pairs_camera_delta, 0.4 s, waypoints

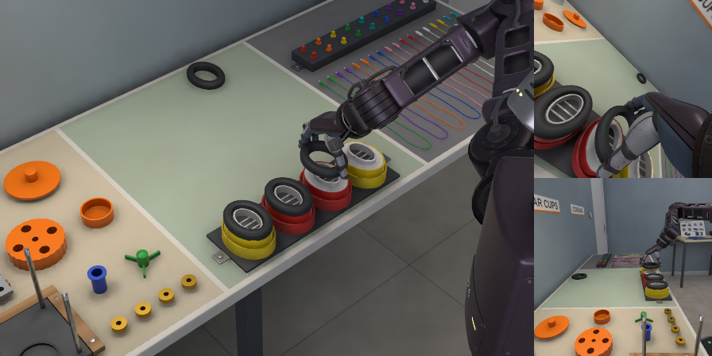R 99 -35 1487, -1 72 69, -63 -54 56, 81, tips 12 -14 102, 18 91 103, 3 91 104, -11 86 102, -24 85 87. Base. Camera 1061, -1 -74 -67

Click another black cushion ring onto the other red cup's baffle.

position x=+4 y=+16 z=+12 rotation rx=+0.0 ry=+0.0 rz=-0.1 grip=-4 thumb thumb_x=+0 thumb_y=+10 thumb_z=+3 index index_x=-1 index_y=-7 index_z=+2 middle middle_x=+0 middle_y=-2 middle_z=+0 ring ring_x=+0 ring_y=+0 ring_z=+0 little little_x=+0 little_y=+0 little_z=+0
